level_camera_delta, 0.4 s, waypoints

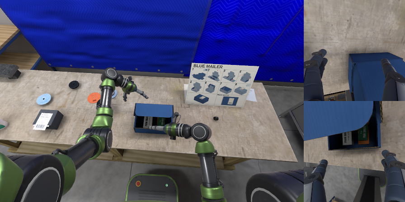R 64 728 281, -33 88 34, 93 36 -2, 126, tips 0 -75 145, 12 73 147, -12 74 147. L -106 765 515, 25 97 0, 97 -25 -8, 126, tips 0 75 145, 12 -74 146, -12 -74 147. Base. Head 3 57. Camera 1792, 0 84 54, 100 0 0

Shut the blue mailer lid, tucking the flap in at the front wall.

R529455548474489517500t500500500i500500500m500500500 L406482463506498499500t500499500i500500500m500500500 B500500500
